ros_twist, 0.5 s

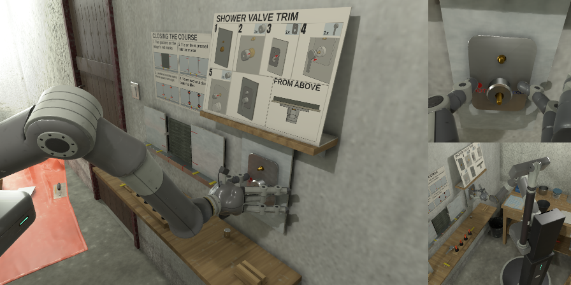R 785 301 284, 74 67 0, 67 -74 0, 73, tips 0 -53 176, 30 120 161, 0 44 177, -30 125 156. Base. Camera 665 -517 749, -2 93 -37, 100 2 0

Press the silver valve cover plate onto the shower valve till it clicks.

twist: {linear: {x: 0.003, y: 0.003, z: 0.000}, angular: {x: 0.00, y: 0.00, z: 0.00}}
gripper: {position: 0.067}
thumb: {thumb_x: 0.000, thumb_y: 0.007, thumb_z: 0.001}
index: {index_x: 0.000, index_y: -0.022, index_z: 0.020}
middle: {middle_x: 0.000, middle_y: -0.002, middle_z: 0.000}
ring: {ring_x: 0.000, ring_y: -0.026, ring_z: 0.020}
cmd_vel: {linear: {x: 0.000, y: 0.000}, angular: {z: 0.000}}
